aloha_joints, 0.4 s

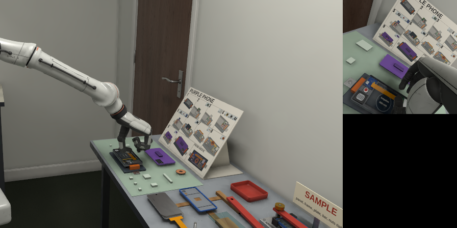R joints 18 9 109 4 30 -22, 647 -149 827, 1 4 -100, 98 -22 0, 7, tips 24 46 155, 25 88 157, 9 62 105, -14 57 94, -30 55 84. Torso joints 308. Base. Camera -102 -1286 1395, 61 75 -28, 79 -61 8
[0.322, 0.150, 1.902, 0.075, 0.529, -0.383, 0.05, 0.024, 0.046, 0.155, 0.025, 0.088, 0.157, 0.009, 0.062, 0.105, -0.014, 0.057, 0.094, -0.030, 0.055, 0.084, 0.308, 0.000, 0.000, 0.000]

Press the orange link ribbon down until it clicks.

[0.319, 0.141, 1.889, 0.052, 0.553, -0.371, 0.05, 0.024, 0.046, 0.155, 0.026, 0.088, 0.157, 0.009, 0.062, 0.105, -0.014, 0.057, 0.094, -0.030, 0.056, 0.084, 0.308, 0.000, 0.000, 0.000]
